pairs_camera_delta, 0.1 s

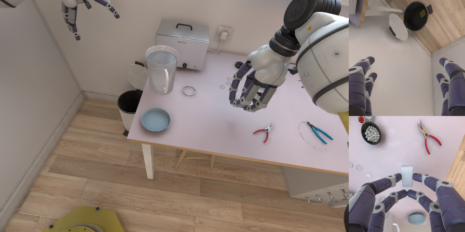R 276 -67 666, -20 57 79, -1 81 -59, 29, tips 29 -26 235, 29 29 234, -29 12 230, -29 -11 230. L -418 -495 822, -6 18 98, -81 57 -15, 202, tips 29 117 234, 29 -117 235, -29 -117 235, -29 117 234. Camera 1333, 9 -58 -81

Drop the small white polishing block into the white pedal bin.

R: position x=-15 y=-4 z=-12 rotation rx=-1.2 ry=-0.2 rz=+0.6 grip=-14 thumb thumb_x=+0 thumb_y=+12 thumb_z=-4 index index_x=+0 index_y=-18 index_z=-6 middle middle_x=+0 middle_y=-2 middle_z=-1 ring ring_x=+0 ring_y=+2 ring_z=-1 | L: position x=+0 y=+0 z=-1 thumb thumb_x=+0 thumb_y=+0 thumb_z=+0 index index_x=+0 index_y=+0 index_z=-1 middle middle_x=+0 middle_y=+0 middle_z=-1 ring ring_x=+0 ring_y=+0 ring_z=+0
